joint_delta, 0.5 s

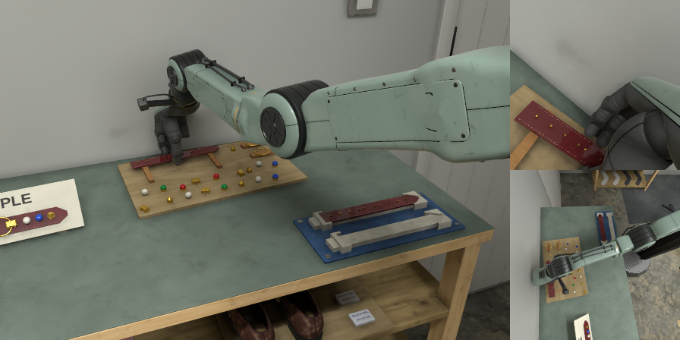R joints 5 60 34 -7 -58 11, 913 -76 880, -1 0 -100, 97 -25 -1, 37, tips 19 27 149, 31 84 150, 8 83 150, -13 48 80. Torso joints 577. Base. Camera -9 431 1393, 68 -56 -48, -64 -77 -1

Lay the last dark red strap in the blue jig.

R501509477501511500490t500506500i500495500m500496500r500500499 B500500500
